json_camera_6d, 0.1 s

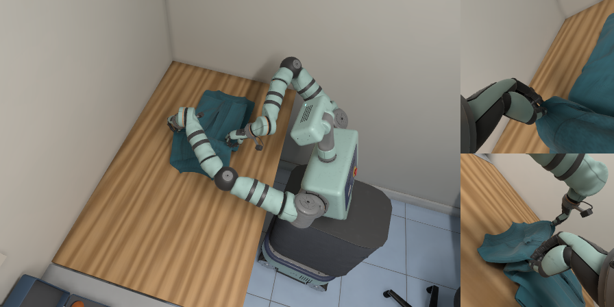R 11 -35 1387, -19 52 83, -96 -27 -5, 0, tips 13 37 102, 16 49 105, 3 49 104. L -240 -104 1416, -3 56 83, 76 55 -34, 1, tips 15 -34 103, 19 -46 105, 4 -48 104. Base. Camera 2061, 5 -55 -83
{"right": {"position": [0.011, -0.035, 1.387], "rotation": [-0.201, 0.807, -0.555, -0.961, -0.273, -0.050], "gripper": 0.000, "thumb": [0.013, 0.037, 0.102], "index": [0.016, 0.049, 0.105], "middle": [0.003, 0.049, 0.104]}, "left": {"position": [-0.240, -0.104, 1.416], "rotation": [0.646, -0.618, 0.447, 0.762, 0.549, -0.343], "gripper": 0.001, "thumb": [0.015, -0.034, 0.103], "index": [0.019, -0.046, 0.105], "middle": [0.004, -0.048, 0.104]}, "base": [0.000, 0.000, 0.000]}

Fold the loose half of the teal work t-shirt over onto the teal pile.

{"right": {"position": [0.015, -0.044, 1.390], "rotation": [-0.210, 0.810, -0.548, -0.961, -0.275, -0.038], "gripper": 0.000, "thumb": [0.014, 0.049, 0.097], "index": [0.017, 0.039, 0.101], "middle": [0.003, 0.046, 0.102]}, "left": {"position": [-0.236, -0.112, 1.421], "rotation": [0.663, -0.607, 0.439, 0.748, 0.571, -0.340], "gripper": 0.000, "thumb": [0.015, -0.048, 0.096], "index": [0.017, -0.035, 0.099], "middle": [0.004, -0.044, 0.102]}, "base": [0.000, 0.000, 0.000]}
